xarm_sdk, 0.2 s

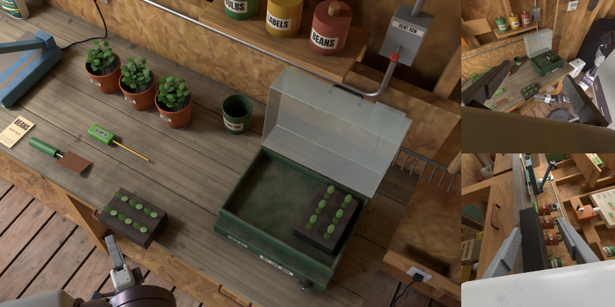R 427 -89 51, 98 18 -1, 1 -1 100, 69. L 354 80 628, 20 -90 -38, -96 -11 -25, 104. Camera -82 -305 1237, 51 -11 -85, -24 -97 -1
right.set_servo_cartesian([427.2, -89.4, 50.9, 90.3, -0.7, 100.1])
right.set_gripper_position(563)
left.set_servo_cartesian([354.2, 80.1, 627.6, -146.7, -62.9, -113.7])
left.set_gripper_position(850)

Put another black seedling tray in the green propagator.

right.set_servo_cartesian([431.0, -90.9, 27.8, 89.7, -0.8, 100.1])
left.set_servo_cartesian([353.4, 80.3, 627.7, -146.5, -62.8, -113.9])
